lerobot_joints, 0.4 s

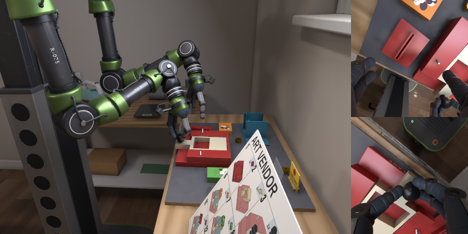R joints -49 0 107 -42 -107 -97, 375 9 79, 0 0 -100, -68 73 0, 16, tips 0 -17 144, 12 13 145, -12 19 146. L joints 0 -6 122 36 -95 125, 432 153 125, 0 0 -100, 41 -91 0, 105, tips 0 62 145, 12 -60 147, -12 -61 146. Torso joints 730. Base. Camera 479 -817 506, -13 91 -39, 99 12 -5
{"right_j1.pos": -48.7, "right_j2.pos": 0.0, "right_j3.pos": 107.2, "right_j4.pos": -41.9, "right_j5.pos": -106.9, "right_j6.pos": -97.3, "right_grip.pos": 13, "right_thumb_x.pos": 0.0, "right_thumb_y.pos": -17.0, "right_thumb_z.pos": 143.6, "right_index_x.pos": 11.5, "right_index_y.pos": 12.9, "right_index_z.pos": 145.5, "right_middle_x.pos": -11.5, "right_middle_y.pos": 19.5, "right_middle_z.pos": 146.2, "left_j1.pos": -0.4, "left_j2.pos": -6.2, "left_j3.pos": 121.7, "left_j4.pos": 35.9, "left_j5.pos": -94.8, "left_j6.pos": 124.6, "left_grip.pos": 83, "left_thumb_x.pos": 0.0, "left_thumb_y.pos": 61.7, "left_thumb_z.pos": 145.5, "left_index_x.pos": 11.5, "left_index_y.pos": -60.4, "left_index_z.pos": 146.7, "left_middle_x.pos": -11.5, "left_middle_y.pos": -60.7, "left_middle_z.pos": 146.4, "t1.pos": 730.2, "forward.pos": 0.0, "left.pos": 0.0, "turn_left.pos": 0.0}

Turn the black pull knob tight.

{"right_j1.pos": -48.7, "right_j2.pos": 0.5, "right_j3.pos": 106.7, "right_j4.pos": -41.9, "right_j5.pos": -106.8, "right_j6.pos": -97.0, "right_grip.pos": 19, "right_thumb_x.pos": 0.0, "right_thumb_y.pos": -21.8, "right_thumb_z.pos": 144.0, "right_index_x.pos": 11.5, "right_index_y.pos": 18.2, "right_index_z.pos": 145.8, "right_middle_x.pos": -11.5, "right_middle_y.pos": 24.5, "right_middle_z.pos": 146.6, "left_j1.pos": 0.7, "left_j2.pos": 5.5, "left_j3.pos": 110.0, "left_j4.pos": 38.7, "left_j5.pos": -99.4, "left_j6.pos": 118.9, "left_grip.pos": 84, "left_thumb_x.pos": 0.0, "left_thumb_y.pos": 62.0, "left_thumb_z.pos": 145.4, "left_index_x.pos": 11.5, "left_index_y.pos": -60.7, "left_index_z.pos": 146.5, "left_middle_x.pos": -11.5, "left_middle_y.pos": -60.5, "left_middle_z.pos": 146.8, "t1.pos": 730.2, "forward.pos": 0.0, "left.pos": 0.0, "turn_left.pos": 0.0}
